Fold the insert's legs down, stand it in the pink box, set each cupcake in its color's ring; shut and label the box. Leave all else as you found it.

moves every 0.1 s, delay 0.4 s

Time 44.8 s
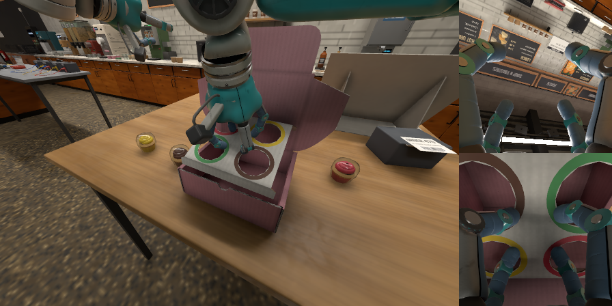C534 R504536317515593534467473590047t500471622i531500623m500532624r467500623e567481291 L449486378524513596463593496073t500544623i543500623m500457623r457500623e383447289 E505536

L486526497484494508500e512492505
L487526494484496508500e511492504
L488527492484498507500e511493504
L490527490483499507500
L491527489483500507500
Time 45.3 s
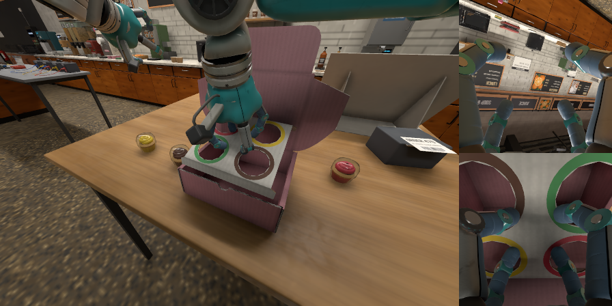C534 R504536317515593534466473590047t500471622i531500623m500532624r467500623e567481291 L438500381502538592454583467074t500544623i543500623m500457623r457500623e389444291 E505536

L492527487483502506500
L494526485483504505500
L495525483483505504500
L497525482483506503500e502506503
L498524482483507502500e496512502
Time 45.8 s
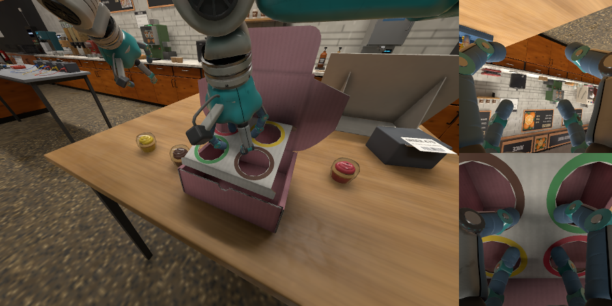C534 R504536317515593534467473590047t500471622i531500623m500532624r467500623e567481291 L432516376491564576446561442074t500544623i543500623m500457623r457500623e394440294 E505536

L499523481484507501500e494515502
L499522480484508501500
L500521479484510500500
L501519478485511498500
L500517480486510498500
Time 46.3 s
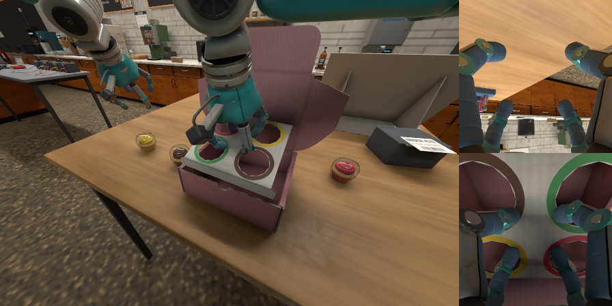C534 R504536317515593533467473590047t500471622i531500623m500532624r467500623e567481291 L430531367493585552435536433074t500544623i543500623m500457623r457500623e396443295 E505536

L500510487492506499500
L501502495
hold
L500498499500500500500
hold
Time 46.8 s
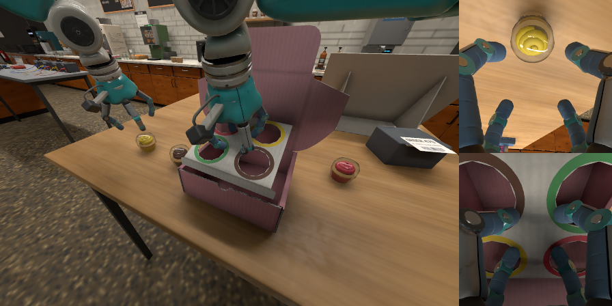C534 R504536317515593534466473590047t500471622i531500623m500532624r467500623e567481291 L430543355501596526424518438074t500544623i543500623m500457623r457500623e393449295 E505536

R500500500
R502505501499501499500
R504511503498501498500
R503516502497501499500
R502519501495500502500
R502521501493500504500
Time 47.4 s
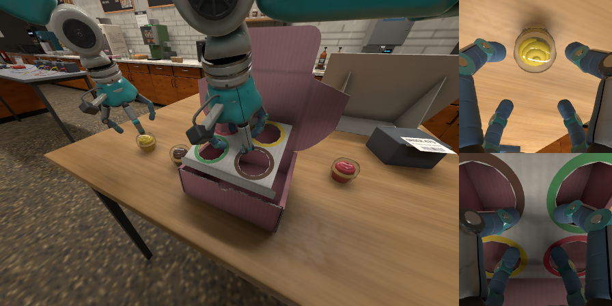C534 R504537317515593534467473590047t500471622i531500623m500532624r467500623e567481291 L430544354502597524423517439074t500544623i543500623m500457623r457500623e393450295 E505536

R502522502490500505500
R501523503489500506500
R501523503489500506500
R502522503489500506500
R502521503489500506500
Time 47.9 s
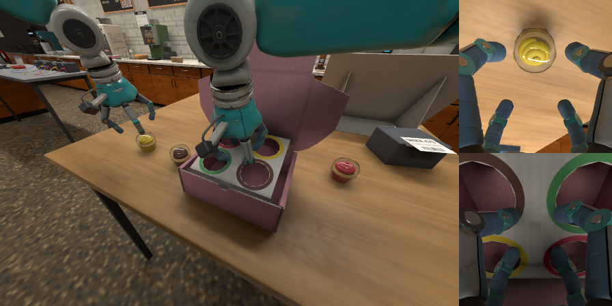C534 R505546318514596525468480593047t500471622i531500623m500532624r467500623e568487290 L430544354502597524423517439074t500544623i543500623m500457623r457500623e393450295 E505536

R501518502493500504500
R500514500i467500484m500465483r534500484e497505498
R500507499499500500500t500514494i477500490m500475489r525500489
Rt500498500i496500498m500494498r506500498
Rt500486501i511500500m500509500r491500500
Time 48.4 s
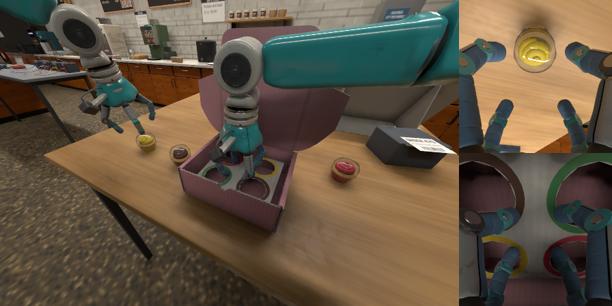C534 R506560320503600504469497595047t500471622i531500623m500532624r467500623e569495287 L430544354502597524423517439074t500544623i543500623m500457623r457500623e393450295 E505536

Rt500484501i513500500m500512500r488500500
Rt500486500i514500500m500514500r486500500 L500499500
Rt500495500i507500500m500511500r491500500
Ri502500500m500503500r498500500
Rt500501500m500499500
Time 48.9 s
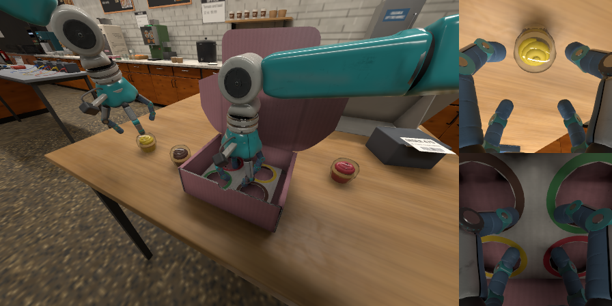C534 R506563320502600502469499595048t500471622i531500623m500533623r467500623e568496287 L430544354502597524423517439074t500544623i543500623m500457623r457500623e393450296 E505536

hold
Rr501500500
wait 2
R499481497
R498464494
R500457489501499500500
R506459484
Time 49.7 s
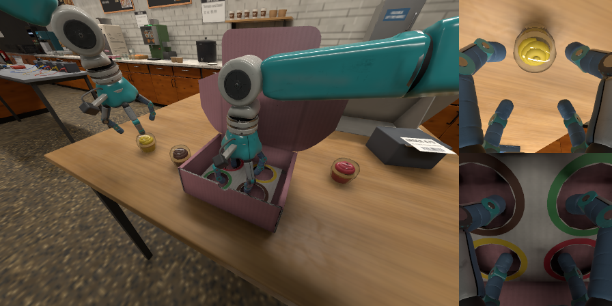C534 R506564320502600501469500595074t500456623i544500623m500544623r456500623e568496287 L430544354502597524423517438074t500544623i543500623m500457623r457500623e393450295 E505536

R521469482501498500500
R538482481502496499500e543491496
R548490481503496499500e550493491
R551494482502496499500e552495486
R551496483502495499500e551495482
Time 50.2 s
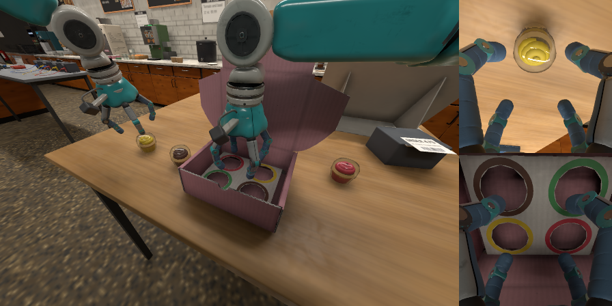C534 R507548316502600502469499595074t500456623i544500623m500544623r456500623e573490289 L430545354502597524423517439074t500544623i543500623m500457623r457500623e393450296 E505536

R551497483503494499500e550493478
R552498485504494499500
R553500487504494499500
R554502493504492498500
R552504501505491498500
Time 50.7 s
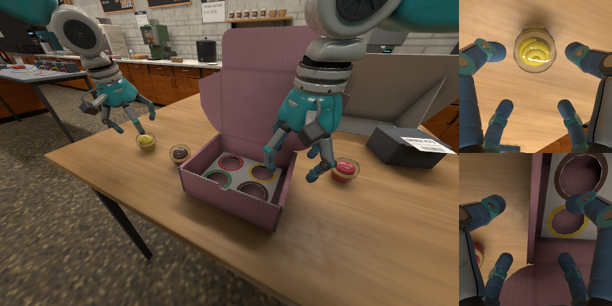C534 R531542306503600507461495592074t500456623i544500623m500544623r456500623e599486283 L430544354502597524423517438074t500544623i543500623m500457623r457500623e393450295 E505536

R545505515505491498500
R536505529505490498500
R523504542505491499500
R512502546505492499500
R504500530503495499500
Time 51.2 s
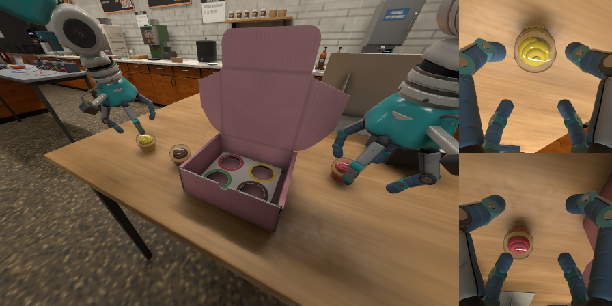C534 R558542301503599514450489586074t500456623i544500623m500544623r456500623e625480265 L430544354502597524423517439074t500544623i543500623m500457623r457500623e393450296 E505536

R501499510
R499498500501500500500
hold
L500502500t500499500
L501517503
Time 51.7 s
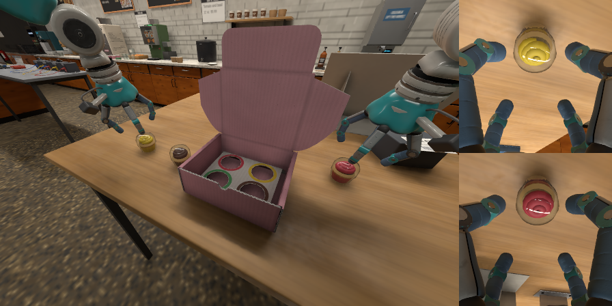C534 R572545320502597523436483575074t500456623i544500623m500544623r456500623e626479263 L430544354502597524423517438074t500544623i543500623m500457623r457500623e393450295 E505536

L503532506i498500500m500502500r502500500
L503535507i499500500m500501500r501500500e514525510
L502528506
L501515503
hold
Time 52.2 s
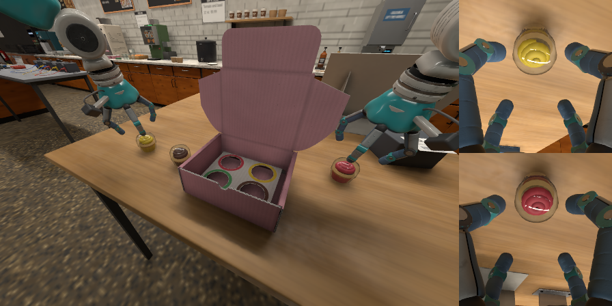C534 R572545321502597524436483575074t500456623i544500623m500544623r456500623e626479263 L430547355502597524423517438073t500543623i543500623m500457623r457500623e394452297 E505536

hold
Lt500496500i496500500m500504500r504500500
Lt500488500i489500500m500511500r511500500
Lt500496500i494500500m500506500r506500500
Lt500498500i498500500m500502500r502500500
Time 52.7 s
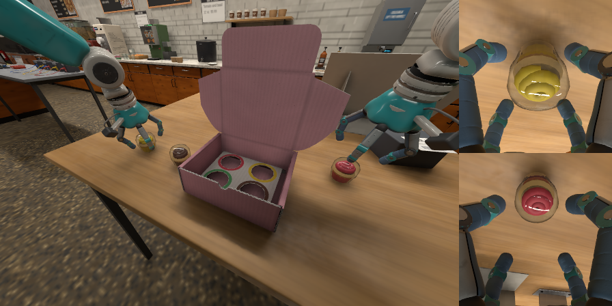C534 R572545321502597524436483575074t500456623i544500623m500544623r456500623e626479263 L431560358502597524423517438072t500543623i543500623m500457623r457500623e398461300 E505536

Lt500499500i499500500m500501500r501500500
Lt500494499i494500499m500507499r507500499
Lt500497500i497500500m500503500r503500500
Lt500498499i497500499m500503499r504500499
Lt500495499i492500498m500508498r508500498
Lt500492498i488500497m500512497r512500497
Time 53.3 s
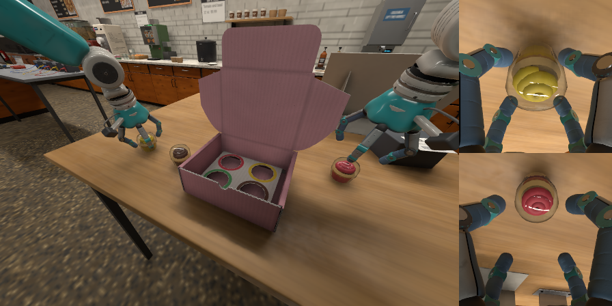C534 R572545321502597524436483575074t500456623i544500623m500544623r456500623e626479263 L431560358502597524423517438059t500536623i536500623m500464623r464500623e398461300 E505536

hold
hold
L505483496500501500500
L512468493500502500500
L526465488500503500500
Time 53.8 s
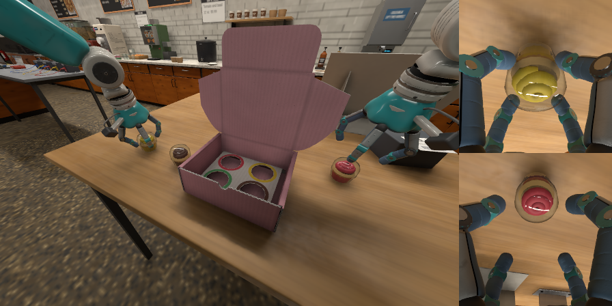C534 R572545321502597524436483575074t500456623i544500623m500544623r456500623e626479263 L431560358502597524423517438052t500533623i533500622m500467623r467500623e398461300 E505536

L538469482500504500500e513476502
L543472480500505500500e518476503
L544474480500506500500e519480503
L544477479500506500500e520484503
L546479479500506500500e523486503
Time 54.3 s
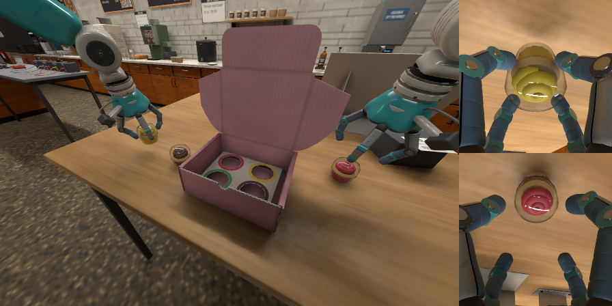C534 R572545321502597524436483575074t500456623i544500623m500544623r456500623e626479263 L437550355503597524421517441051t500533623i532500622m500468623r468500623e398454299 E505536

L547483479499507500500e526490504
L548486479499507500500e528492504
L548490479500507500500e531495504
L549494479500507499500e534499504
L549498480500507499500e536501503
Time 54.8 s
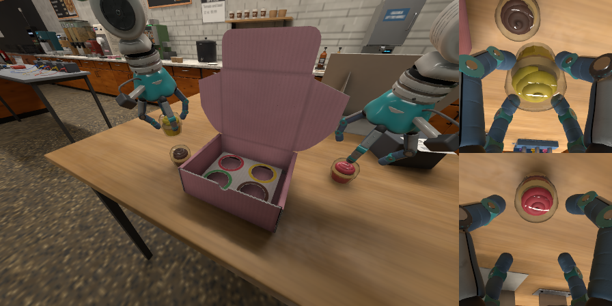C534 R572545321502597524436483575074t500456623i544500623m500544623r456500623e626480263 L459538345505597524416517449051t500533623i532500622m500468623r468500623e409444300 E505536

L550500481500506500500
L550503481500506500500
L550505482500506500500
L550507482500506500500
L548507483500505499500e541512494
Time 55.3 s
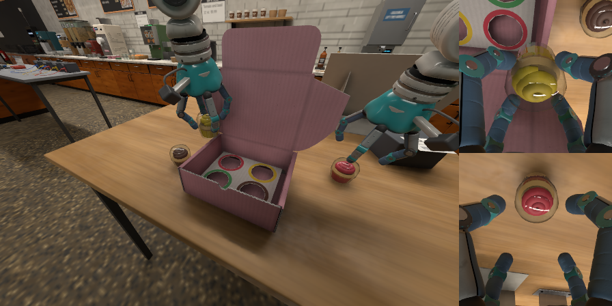C534 R572545321502597524436483575074t500456623i544500623m500544623r456500623e626479263 L489533333509597522409517461051t500533623i532500622m500468623r468500623e427441302 E505536

L530504490e526507495
L509499497501501500500
hold
hold
hold
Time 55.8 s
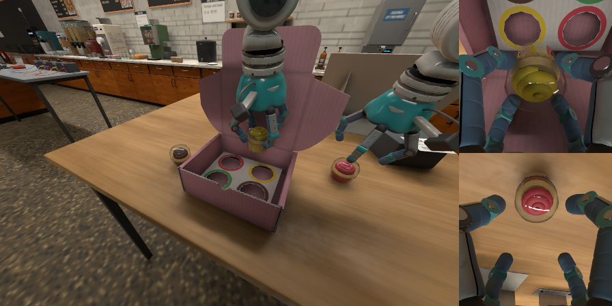C534 R572545321502597524436483575074t500456623i544500623m500544623r456500623e626479263 L516537324511597521406517471051t500533623i532500622m500468623r468500623e449448301 E505536

hold
L501517499
L502536499
L502539499
L500533500
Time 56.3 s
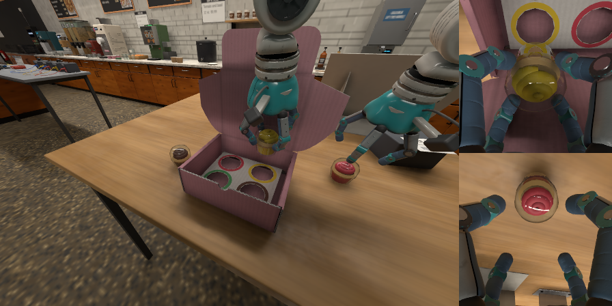C534 R572546321502597524436483575074t500456623i544500623m500544623r456500623e626479263 L519537323511597521405517472051t500533623i532500622m500468623r468500623e452449300 E505536

L500526499e506519499
L499520499t500494498i492501498m500508498r508501498e507512498
L500510499t500498500i497500500m500503500r503500500e502508499
Lt500501500i501500500m500499500r499500500e499502500
Lt500502500i502500500m500498500r498500500
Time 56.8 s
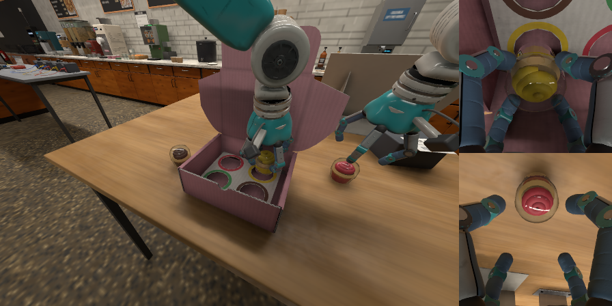C534 R572546321502597524436483575074t500456623i544500623m500544623r456500623e626479263 L519553323511597521405517472051t500533623i532500622m500468623r468500623e455460301 E505536

Lt500503500i503500500m500497500r497500500
Lt500504500i504500500m500497500r496500500
Lt500503500i503500500m500497500
R500499499 Lt500502500m500497500
L500499499i502500500
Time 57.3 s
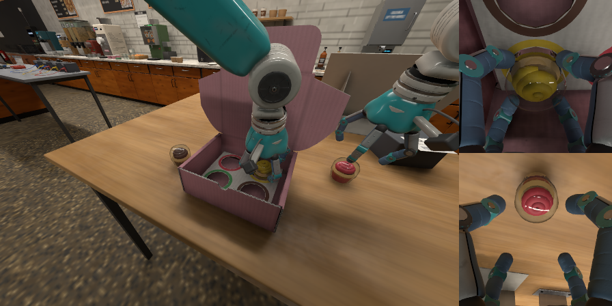C534 R572545321502597524436483575074t500456623i544500623m500544623r456500623e626479263 L519559323511597521405517472055t500534623i534500623m500466623r466500623e456464301 E505536

Lt500501500r499500500
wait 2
R515498482 L498483497t500501500i501500500m500498500r498500500
R530498465e527486466 L494468494t500504500i504500500m500495500r495500500
R536498458e529480459 L487459488t500505500i505500500
R535499459e525482457 L479459484499500500500r496500500
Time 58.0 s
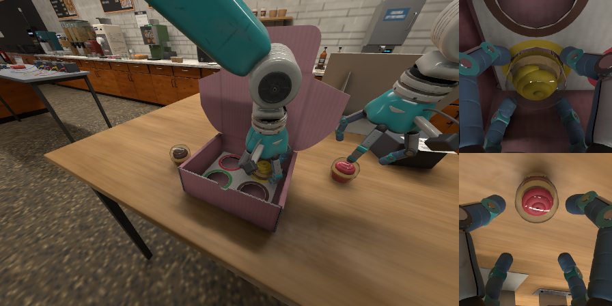C534 R572545321502597524436483575074t500456623i544500623m500544623r456500623e626479263 L519559323511597522405517472063t500538623i538500623m500462623r462500623e457464301 E505536

R534498460e521482455 L470470495497500501500m500498500
R535498460 L463484508496499502500
R536500460 L458493515495499503500
R535499461 L455495518494499503500e464497503
R535499460 L453497520494499503500
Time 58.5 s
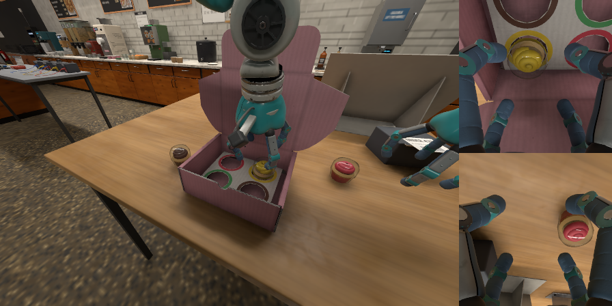C534 R586545305502597524436483575074t500456623i544500623m500544623r456500623e638472247 L514543319511597521405517472072t500543623i542500623m500458623r458500623e449450302 E505536

R535500460 L454500520494499503500
R535500460 L454502521494499504500
R532500463 L454504521494499504500
R519499477 L455506521495499503500e476509499
R506499492500500499500 L458507520495499503500e482509499
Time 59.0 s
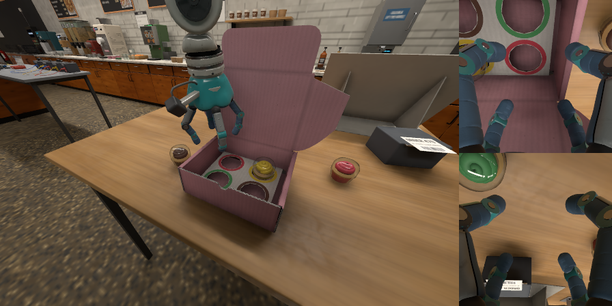C534 R608545280502597524436483575074t500456623i544500623m500544623r456500623e644457220 L488539328506599511405509469073t500543623i543500623m500457623r457500623e429446303 E505536

L474505513
hold
L500498499
hold
hold
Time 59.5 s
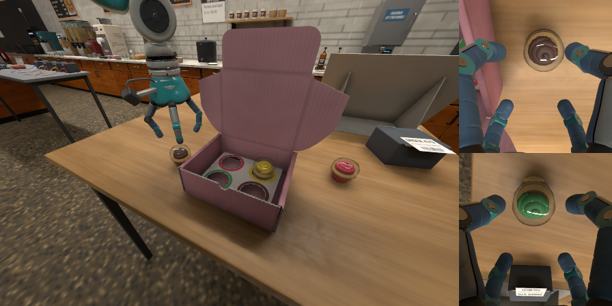C534 R619545268503597524436483575074t500456623i544500623m500544623r456500623e641444207 L464542339500600500406500467073t500543623i543500623m500457623r457500623e414451303 E505536

hold
R503517504t500501500i499500500m500499500r501500500
R505534507
R503537508t500505499i493500499m500493499r507500499
R501529507t500501500i499500500m500499500r501500500
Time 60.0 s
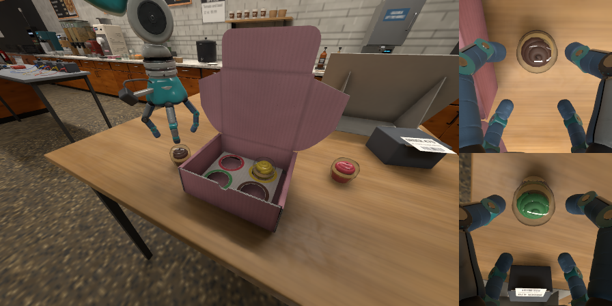C534 R619545268503597524436483575074t500456623i544500623m500544623r456500623e641445207 L463542339500600500406500467073t500543623i543500623m500457623r457500623e413451303 E505536

R500515503500500500500
hold
hold
Rt500504500i496500500m500496500r504500500
Rt500508500i492500500m500492500r508500500
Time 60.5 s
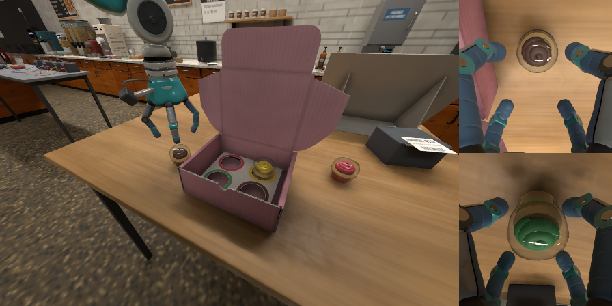C534 R620561271503597524436483575069t500459623i541500623m500541623r459500623e644457214 L464542339500600500406500467073t500543623i543500623m500457623r457500623e413451303 E505536

Rt500504499i494500499m500494499r506500499
Rt500502500i498500500m500497500r502500500
Rt500504500i495500500m500495500r505500500
hold
Rt500504500m500496500
Ri497500499m500496499r503500499
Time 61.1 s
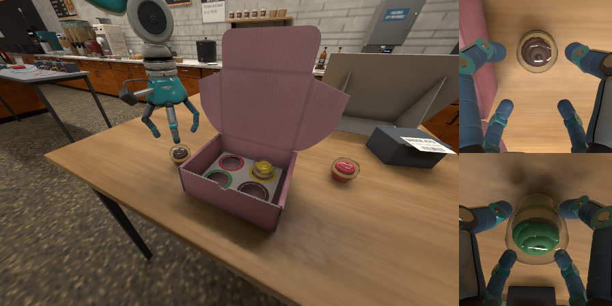C534 R620561271503597524436483575059t500464623i537500623m500537623r463500623e645458214 L464542339500600500406500467073t500543623i543500623m500457623r457500623e413451303 E505536

Rt500505499i492500498m500491498r508500498
Rt500507498i488500497m500488497r511500497
Ri489500497
Rt500507498
hold
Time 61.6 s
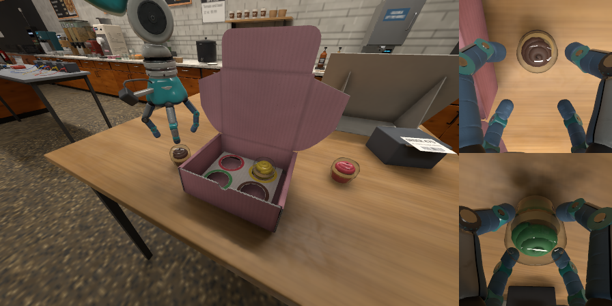C534 R620561271503597524436483575054t500466623i534500623m500534623r466500623e645458214 L464542339500600500406500467073t500543623i543500623m500457623r457500623e413451303 E505536

hold
R494485501500498500500
R485472505500496500500
R469473510500493500500
R456480515500490500500
R451483518500488500500e501517526
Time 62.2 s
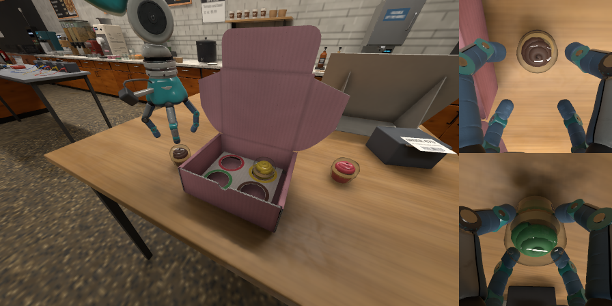C534 R620561271502597524436483575051t500467623i533500623m500532623r467500623e644458214 L464542339500600500406500467073t500543623i543500623m500457623r457500623e413451303 E505536

R450484518500487500500e500518531
R450484517500487500500e495520538
R450484517500487500500
R450485518501487500500
R450486518501487500500
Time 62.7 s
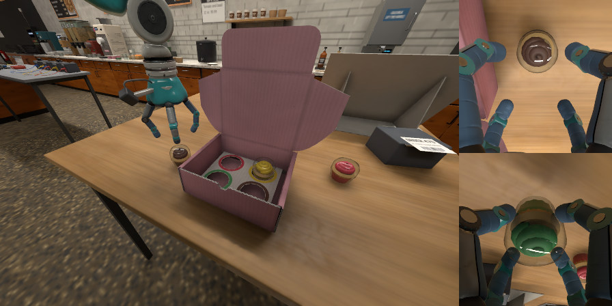C534 R599549279498597524424483562051t500467623i533500623m500532623r467500623e644459220 L464542339500600500406500467073t500543623i543500623m500457623r457500623e413451303 E505536

R450486517500487500500
R450486517500487500500
R450487518500487500500
R449488518500486501500
R449490518500486501500e463504542
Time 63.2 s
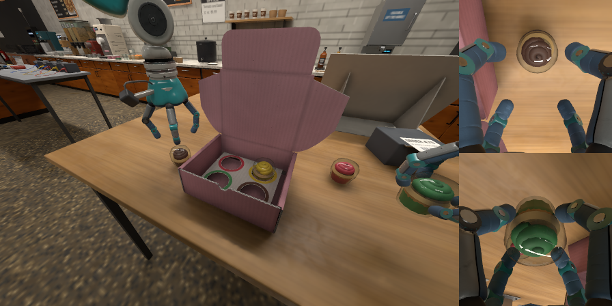C534 R571542290492597523410483541051t500467623i533500623m500532623r467500623e639471243 L464543339500600500406500467073t500543623i543500623m500457623r457500623e413452303 E505536

R449492518500486500500
R448493518501486500500
R448495517501486500500
R449497517500486500500
R449499517500486500500
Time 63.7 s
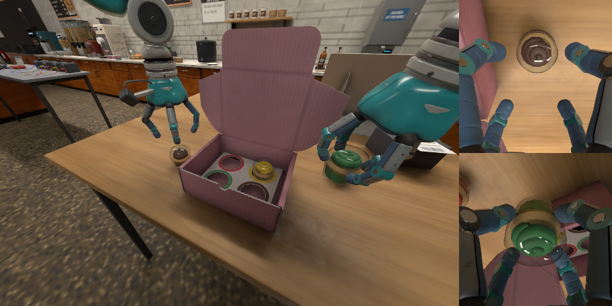C534 R543536300486597520403483517051t500467623i533500623m500532623r468500623e622476268 L464543339500600500406500467073t500543623i543500623m500457623r457500623e413451303 E505536

R448502517500486500500
R449504517500486500500
R449506517501486501500
R453507515501487501500
R471505509501492500500
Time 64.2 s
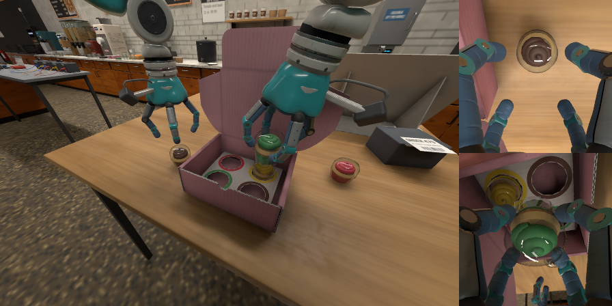C534 R514535311482597515402483490051t500467623i533500623m500532623r468500623e597478285 L464543339500600500406500467073t500543623i543500623m500457623r457500623e413451303 E505536

hold
hold
R501498499
R500501499
R500517498
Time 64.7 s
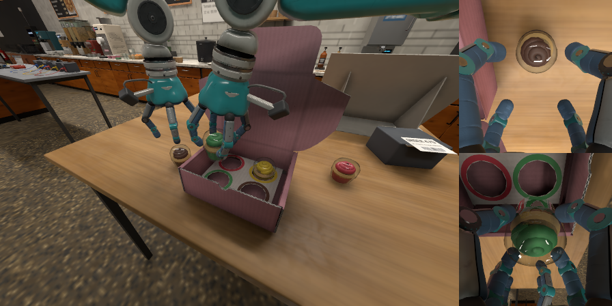C534 R493539318479597511406483470051t500467623i533500623m500532623r468500623e573481291 L464543339500600500406500467073t500543623i543500623m500457623r457500623e414451303 E505536

R500533497
R500537497
R500533498
R500525499
R500519499t500505498i492499498m500492498r507499498
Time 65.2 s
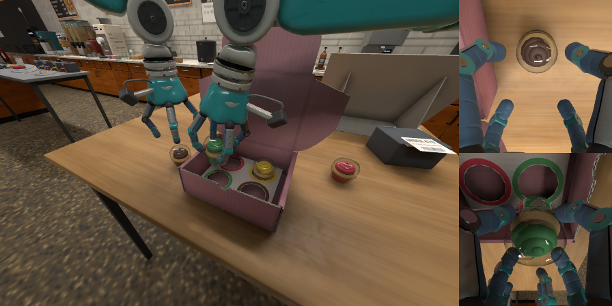C534 R493544318479597512406483470051t500467623i533500623m500532623r468500623e573483291 L464543339500600500406500467073t500543623i543500623m500457623r457500623e413451303 E505536

R500510499t500502500i497500500m500497500r503500500
Rt500499500i501500500m500501500r499500500
R500498499500500500500t500498500i502500500m500502500r498500500
R500498499t500497500i503500500m500503500r497500500
Rt500496500i503500500m500503500r496500500
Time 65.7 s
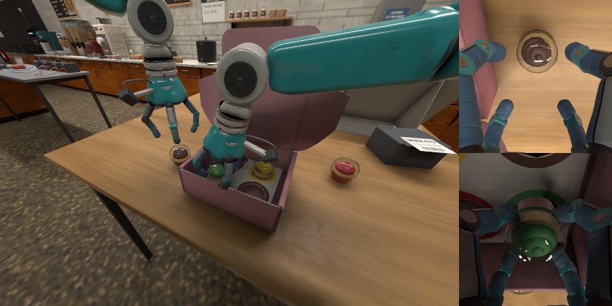C534 R493560318479597512406483470052t500467623i533500623m500532623r467500623e571492288 L464543339500600500406500467073t500543623i543500623m500457623r457500623e413451303 E505536

Rt500497500i503500500m500504500
hold
Ri502500500
Rr499500500
hold
hold
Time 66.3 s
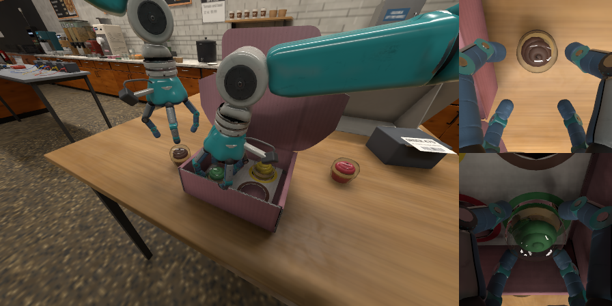C534 R493560318479597512406483470061t500462623i537500623m500537623r463500623e571493288 L464543339500600500406500467073t500543623i543500623m500457623r457500623e413451303 E505536

R501481500t500498500i502500500m500502500r498500500e503487504
R504464499t500495500i504500500m500505500r495500500
R510457496500502500500t500495500i505500500m500505500r495500500
R518459491499504500500m500504500
R528471483500508500500
R537486475500512500500
R544494473500514500500
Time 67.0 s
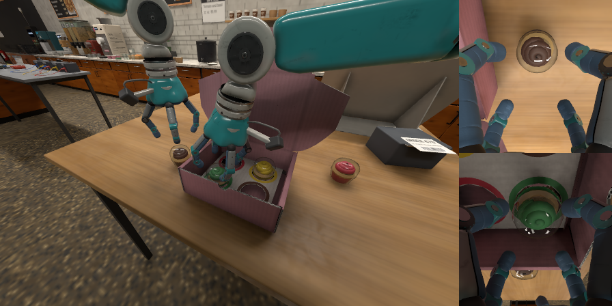C534 R494550318479597512406483470068t500459623i541500623m500541623r459500623e573488289 L464543339500600500406500467073t500543623i543500623m500457623r457500623e414451303 E505536

R548497476500515500500
R550499479499514500500
R551501483499514500500e546497477
R552502487500514500500e544494474
R552502490500514500500
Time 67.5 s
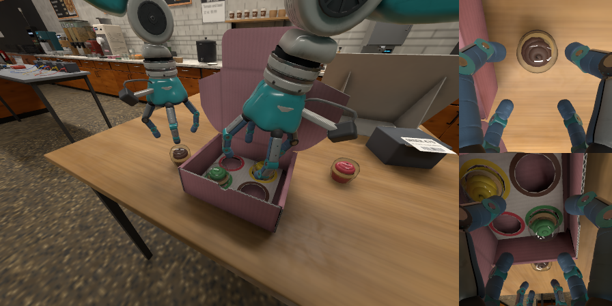C534 R513539307482597516402483490073t500457623i543500623m500543623r457500623e591482287 L464543339500600500406500467073t500543623i543500623m500457623r457500623e413452303 E505536

R553503495500514500500
R553504500500514500500
R552504506500515500500
R549504512500517499500
R542504520500518500500
